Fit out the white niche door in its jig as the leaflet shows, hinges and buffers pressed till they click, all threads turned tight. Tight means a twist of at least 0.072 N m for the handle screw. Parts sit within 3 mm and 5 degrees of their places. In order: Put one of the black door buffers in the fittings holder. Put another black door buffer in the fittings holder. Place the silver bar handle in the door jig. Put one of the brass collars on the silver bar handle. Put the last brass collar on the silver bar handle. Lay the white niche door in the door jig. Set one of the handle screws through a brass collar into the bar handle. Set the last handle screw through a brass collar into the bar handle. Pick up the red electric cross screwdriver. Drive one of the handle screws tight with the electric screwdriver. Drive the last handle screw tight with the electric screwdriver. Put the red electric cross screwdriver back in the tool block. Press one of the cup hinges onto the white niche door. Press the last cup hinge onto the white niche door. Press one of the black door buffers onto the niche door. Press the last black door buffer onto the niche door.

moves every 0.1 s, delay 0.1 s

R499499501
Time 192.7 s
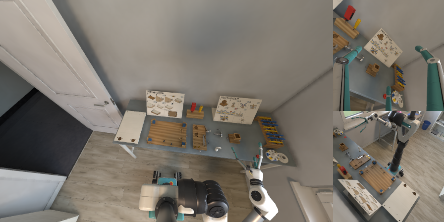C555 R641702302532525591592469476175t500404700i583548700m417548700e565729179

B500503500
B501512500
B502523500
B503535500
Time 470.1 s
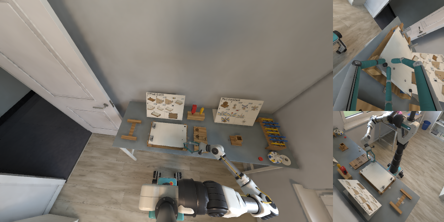C555 R540763332420551530506456590021t500483699i514508699m486509699e629703226

R493488504500487478500
R492488504500484473500t500504500i496498500m503497500
R493490504500483469500
R493493503500482467500t500504500i496498500m503498500
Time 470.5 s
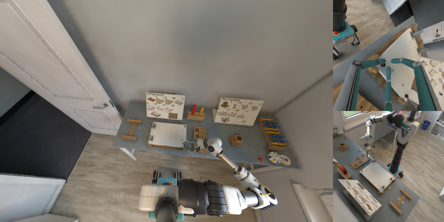C555 R539761332434573517477459588014t500486699i511507699m488507699e631702240

R494495503500482466500t500504500i496498500m504498500
R494496502499481466500t500504500
R494496502499481466500t500502499i497498499m502499499
R494497501499482468500t500508497i490494496m510494496
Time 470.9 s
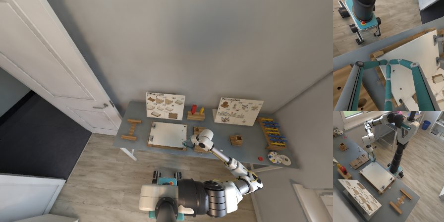C555 R539761332464593505446475580006t500490699i507505699m492505699e623709260

R494498501500483471500t500502499i498498499m502499499
R495498500500486475500t500507498i491495497m509495497e477501547
R496498500500489480500t500500501i498499500m502499500e486491539
R497500500500493486500e494485529
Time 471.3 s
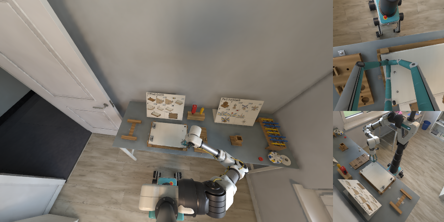C555 R540762332493600501428494569000t500493698i505502698m495503698e615711277

R498503499500496492500t500498501i503502501m498502501
R499506498t500499501e503491506
R499508498500499499500m499501501
R499509499m499500501
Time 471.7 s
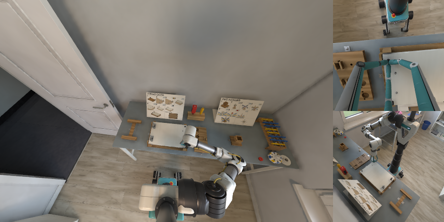C555 R540763332500600501425499567004t500491700i507504699m493504699e614708282

R499510499
R499511499
R499513499i500500501
R499514499
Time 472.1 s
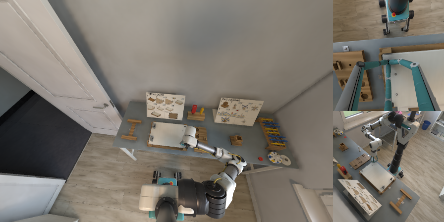C555 R540765333500600501425499566004t500491699i507504698m493504699e615709282

Rt500501500i500500501m502499500
Rt500507498i493497498m509495497
hold
hold
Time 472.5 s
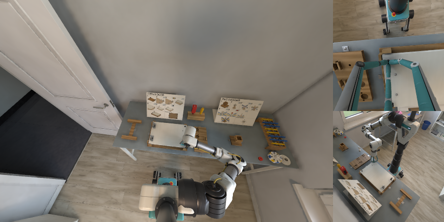C555 R541765334500600501425499566003t500492698i507504697m494503699e615709283

R499505499t500505499i494497499m507496497
R499497499t500501500i499499501m502499499
R499487499t500494501i505503502m494503500e506487504
R499475498t500495501m494503501e510475510
R499459494t500490501i509505501m490506501e516461514
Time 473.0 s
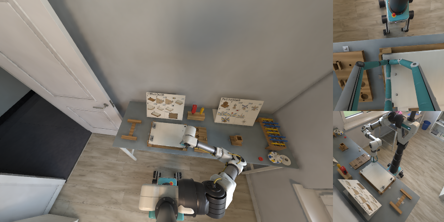C555 R540763333500600500425500566009t500488699i509505699m491505699e615706283

R499448489t500488500i511506500m489507500e518452515
R500443485t500484500i514508500m486508500e516453513
R500444483t500484500i515509500m485509500e510469508
R499455486t500489500e497501503
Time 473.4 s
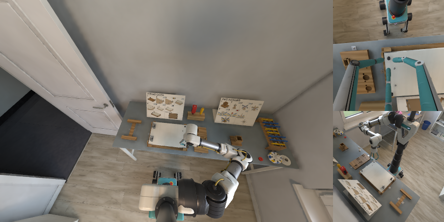C555 R540747330500600501425499566042t500472700i524513699m477513699e620692288

R500468490499500500500e486529498
R500483494e486532495
Re492520495
R500497498
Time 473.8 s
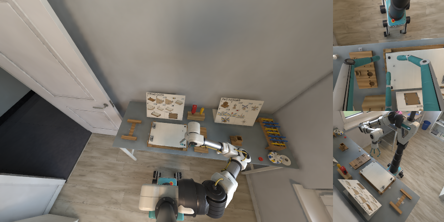C555 R540737327499600501425499566059t500464699i531518699m469518699e616699288

hold
hold
hold
hold
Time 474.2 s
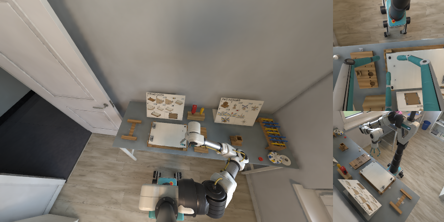C555 R541737326500600500425500566060t500464699i531518699m469518699e615701288

hold
hold
hold
hold
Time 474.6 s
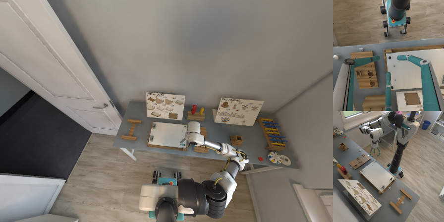C555 R541737326500600500425500566060t500464699i531518699m469518699e615700288

hold
hold
hold
hold
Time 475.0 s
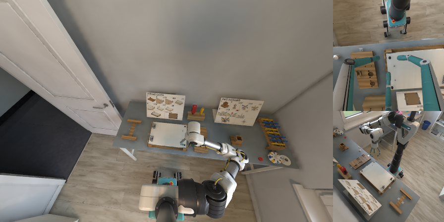C555 R541737326500600500425500566060t500464699i531518699m469518699e615700288

done
